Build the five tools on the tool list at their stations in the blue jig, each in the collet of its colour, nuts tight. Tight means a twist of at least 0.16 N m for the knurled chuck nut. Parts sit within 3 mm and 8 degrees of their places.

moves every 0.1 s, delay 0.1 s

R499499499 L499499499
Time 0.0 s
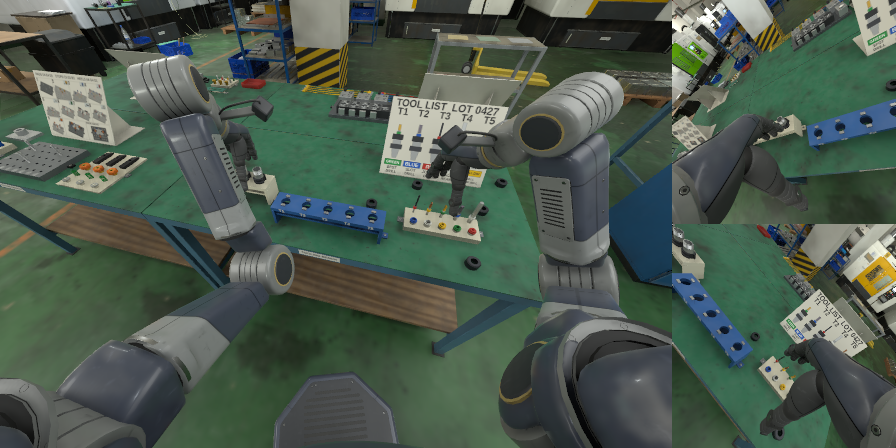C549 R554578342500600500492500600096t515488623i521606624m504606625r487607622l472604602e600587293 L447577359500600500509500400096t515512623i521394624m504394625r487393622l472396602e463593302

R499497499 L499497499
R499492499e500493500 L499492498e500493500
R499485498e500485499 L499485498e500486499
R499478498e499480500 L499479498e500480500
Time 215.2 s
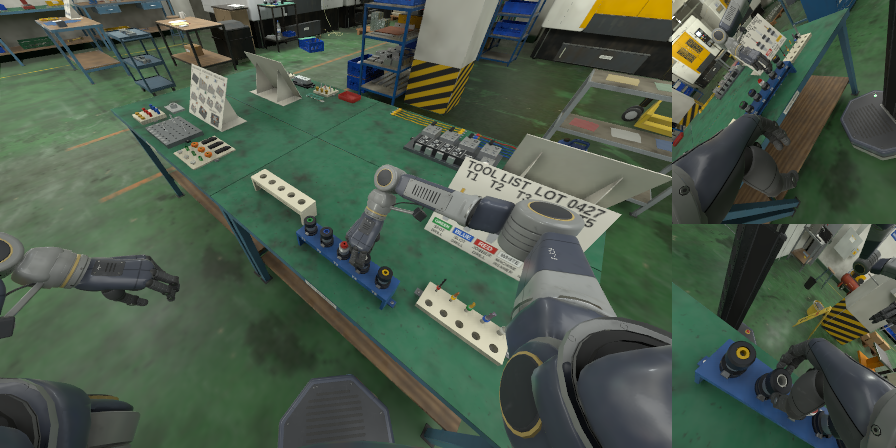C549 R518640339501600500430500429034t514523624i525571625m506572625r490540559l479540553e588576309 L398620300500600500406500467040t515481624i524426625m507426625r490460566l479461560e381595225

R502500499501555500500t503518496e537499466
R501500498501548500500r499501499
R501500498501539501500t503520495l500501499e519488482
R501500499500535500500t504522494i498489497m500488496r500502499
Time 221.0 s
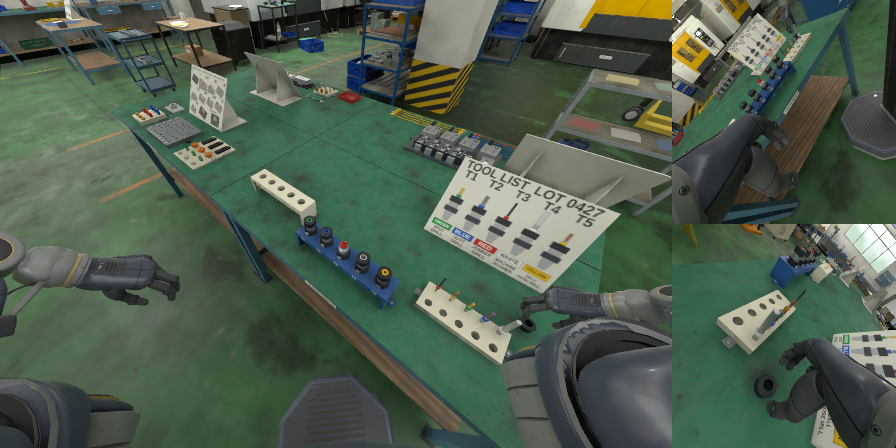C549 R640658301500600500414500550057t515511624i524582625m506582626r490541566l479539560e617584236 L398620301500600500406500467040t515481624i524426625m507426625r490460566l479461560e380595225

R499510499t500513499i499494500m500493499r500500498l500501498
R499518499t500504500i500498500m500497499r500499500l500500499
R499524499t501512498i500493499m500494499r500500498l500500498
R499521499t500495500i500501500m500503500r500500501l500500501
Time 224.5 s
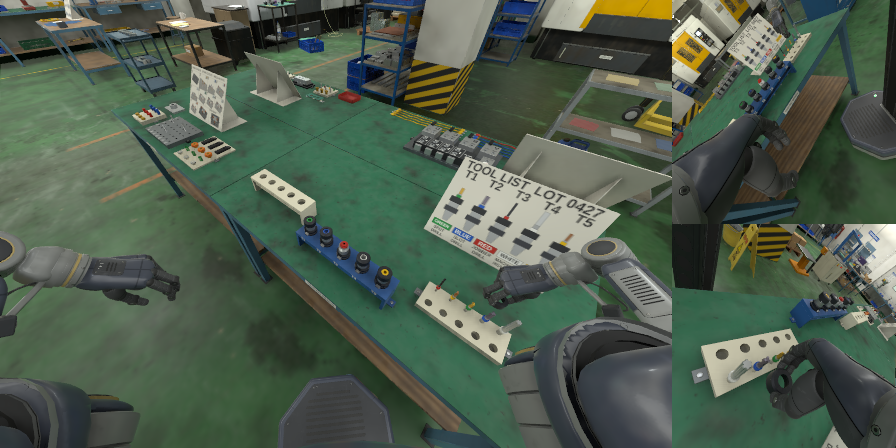C549 R609650312501600500400501503034t515523624i524572625m506573625r491541557l479541552e619581242 L398620301500600500406500467040t515481624i524426625m507426625r490460566l479461560e380595225

R445480519500475501500t502523494i498489498m500489497l500501499e501494537
R444481520500475501500t502526492i498488497m500487495r499501499e499492542
R444483520500476500500i498487497r500502499e495492549
R443486520500476500500e489496552
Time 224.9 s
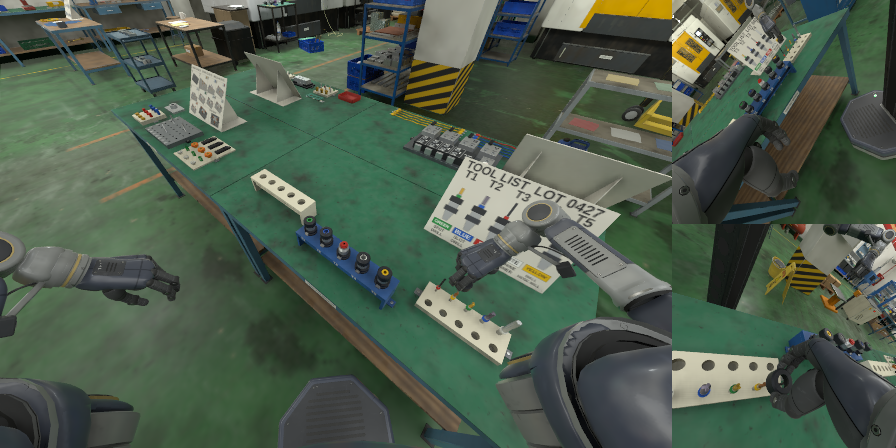C549 R584641321501600500406501465034t515523624i524572625m506572625r490542556l478542551e620577258 L398620301500600500406500467040t515481624i524426625m507426625r490460566l479461560e380595225

R443488520500475501500t502526492e482497557
R443489521500475501500e476496558
R443489521500476500500e469495558
R443489520500476500500e461492558
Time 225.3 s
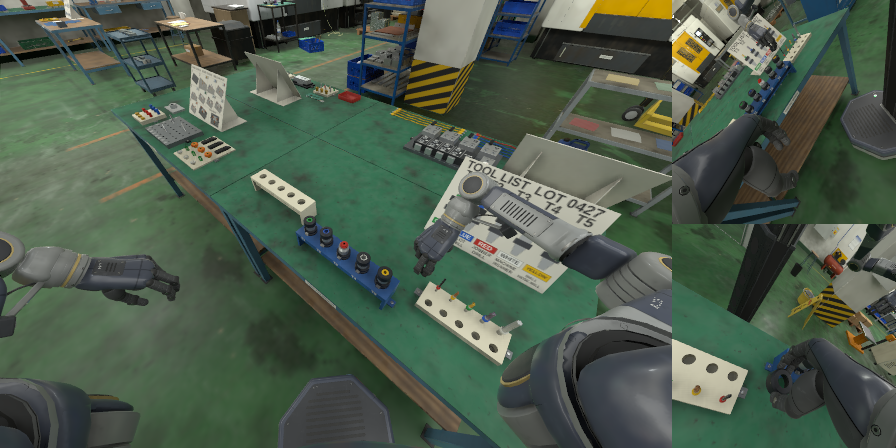C549 R559636331500600500427500432034t515523624i524571625m506572625r490543556l478542551e613575283 L398619301500600500406500467040t515481624i524426625m507426625r490460566l479461560e380595225

R443488520501475501500e455491554
R442488520501475501500e447493550
R442491520500475500500e438493546
R443495520500475500500e431491540
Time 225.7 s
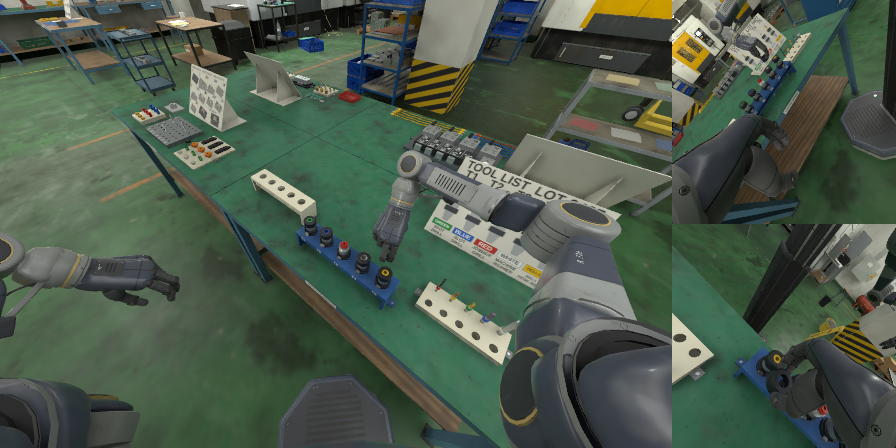C549 R533631340500600500458500409034t515523624i524571625m506572625r490543556l478542551e593572307 L398620300500600500406500467040t515481624i524426625m507426625r490460566l479461560e381595225

R446499518501475500500e428493531
R451502516501475500500e428495520
R462504513501479500500e435497512
R474505508501485500500
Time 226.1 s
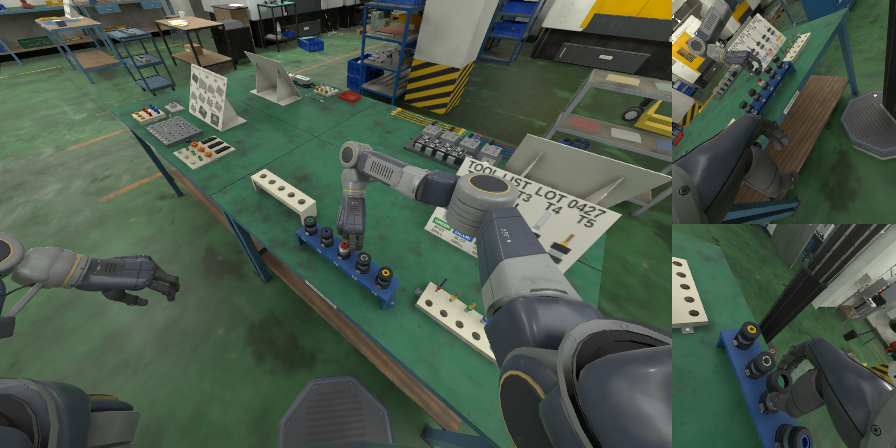C549 R510631349500600500495500400034t515523624i524571625m506572625r490543556l478542551e562569321 L398620300500600500406500467040t515481624i524426625m507426625r490460566l479461560e381595224

R486504504501491501500
hold
R501500499
hold
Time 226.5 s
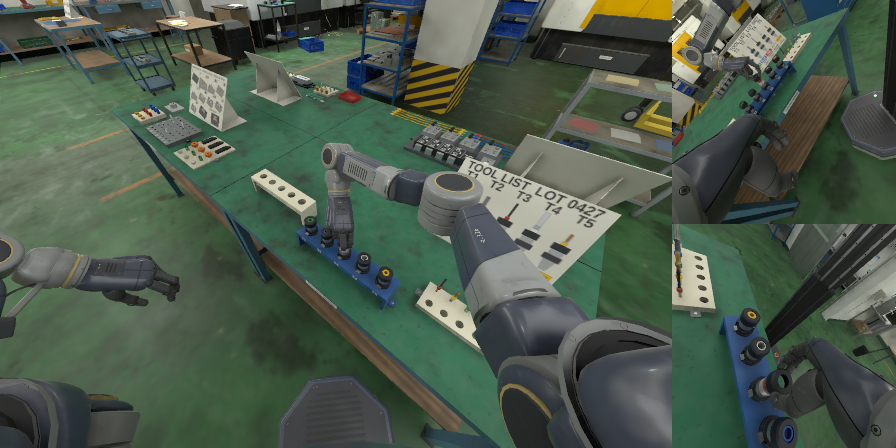C549 R505633351500600500506500400034t515523624i524571625m506572625r490543556l478542551e548569322 L398620300500600500406500467040t515481624i524426625m507426625r490460566l479461560e381595224

hold
hold
R501499499
R502499499
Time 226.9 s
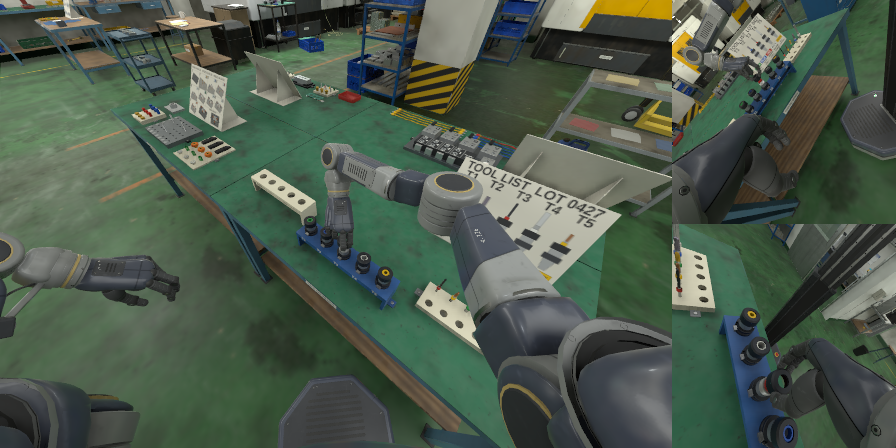C549 R504633351500600500506500400034t515523624i524571625m506572625r490543556l478542551e548569322 L398620300500600500406500467040t515481624i524426625m507426625r490460566l479461560e381595224

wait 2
R502499499
hold
R501500499
R502501499
R503503499
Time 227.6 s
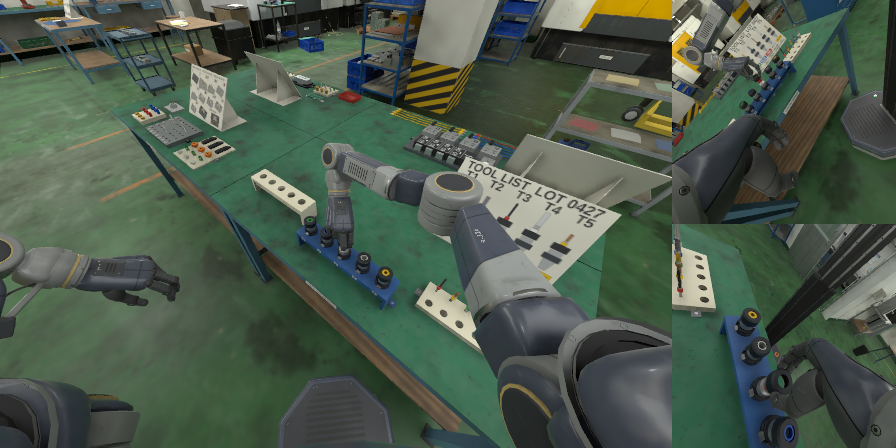C549 R504633351500600500506500400034t515523624i524571625m506572625r490543556l478542551e548569322 L398620300500600500406500467040t515481624i524426625m507426625r490460566l479461560e381595224

R502505499
R501507499
R501508499
R501508498
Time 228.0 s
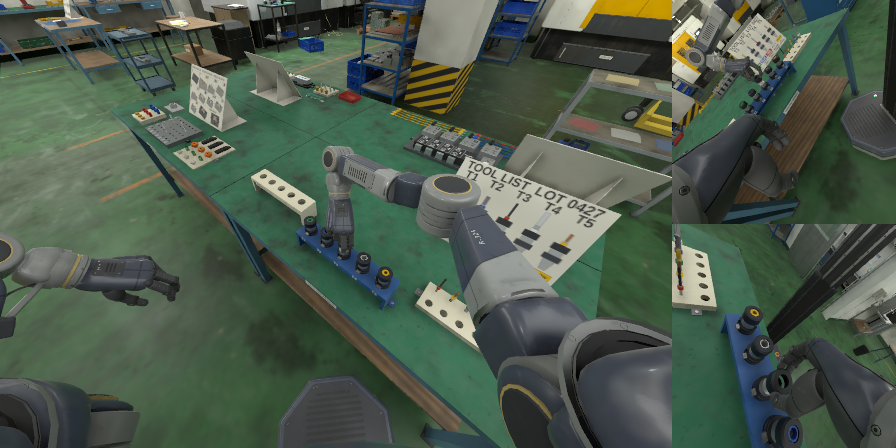C549 R505636351500600500506500400034t515523624i524571625m506572625r490543556l478542551e548570322 L398620300500600500406500467040t515481624i524426625m507426625r490460566l479461560e381595224

R501507498
R502505499
hold
hold
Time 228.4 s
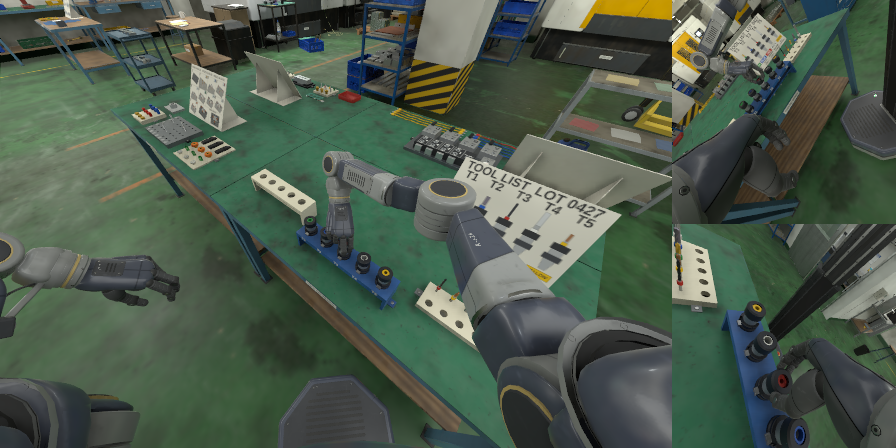C549 R505639351500600500506500400034t515523624i524571625m506572625r490543556l478542551e547572321 L398620300500600500406500467040t515481624i524426625m507426625r490460566l479461560e381595224

R502500499500523500500e518503500
R502501498500547500500
R502501498500555500500e556511491
R502501498500556500500
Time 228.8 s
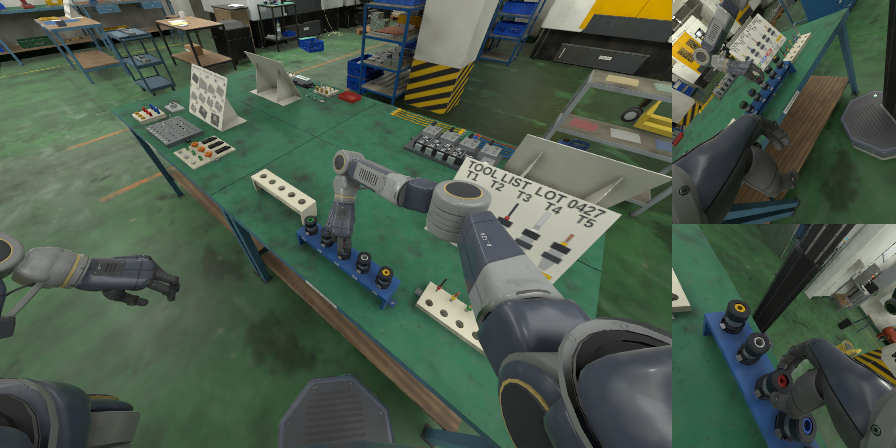C549 R505639351500600501471501404034t515523624i524571625m507572625r490543556l478542551e557574321 L398620300500600500406500467040t515481624i524426625m507426625r490460566l479461560e382595225

R501501499500556500500t504527492m499486496e557513479
R501501499500556501500
R501501499501555501500e548506474
R501500499501552500500e540491479
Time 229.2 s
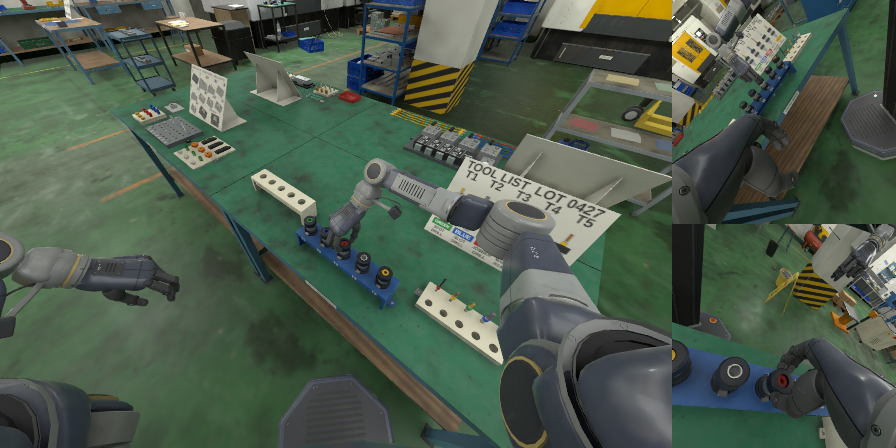C549 R505639351501600500409501459034t515524624i524571625m506573625r490543556l478542551e581579312 L398620300500600500406500467040t515481624i524426625m507426625r490460566l479461560e381595225

R501500499500543501500e527474490
R500500499500533501500e514459500
R501500500500528500500e502456506
R501501500501526500500t502526492m500487496
